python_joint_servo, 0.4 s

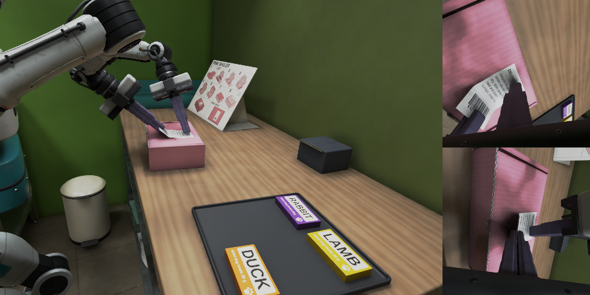R joints 120 9 -108 114 -108 94 33, 490 -56 102, 70 -26 -66, 62 -23 75, 0. L joints 109 8 -105 64 -53 61 104, 567 -87 92, 10 -49 -86, 81 -47 36, 0. Torso joints 266. Base. Camera 168 -803 358, 56 74 -37, 81 -59 5
right.servo_j([2.090, 0.154, -1.877, 1.990, -1.893, 1.634, 0.582])
right.gripper.move(0.000)
left.servo_j([1.894, 0.144, -1.841, 1.113, -0.926, 1.058, 1.810])
left.gripper.move(0.000)
torso.move(0.266)
base.move(0.000, 0.000, 0.000)

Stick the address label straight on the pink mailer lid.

right.servo_j([2.090, 0.155, -1.876, 1.989, -1.892, 1.634, 0.580])
right.gripper.move(0.014)
left.servo_j([1.889, 0.141, -1.842, 1.110, -0.925, 1.058, 1.808])
